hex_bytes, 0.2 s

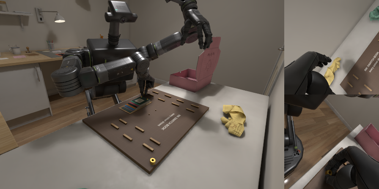R 20 334 756, 0 100 0, 37 0 93, 6, tips 15 35 124, 24 57 126, 6 56 126, -10 40 63, -21 39 57. L 215 54 653, 0 100 0, -47 0 88, 96, tips 15 12 123, 21 -106 124, 4 -106 125, -13 -107 122, -28 -104 102. Camera 1121, 2 42 91, 100 -4 0

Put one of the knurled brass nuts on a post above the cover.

800800800800800800FFF8008008008008008008008008008007FF7EF7FF80D7FD7FF800800800800800000800800800800800800800800800800800800800800800
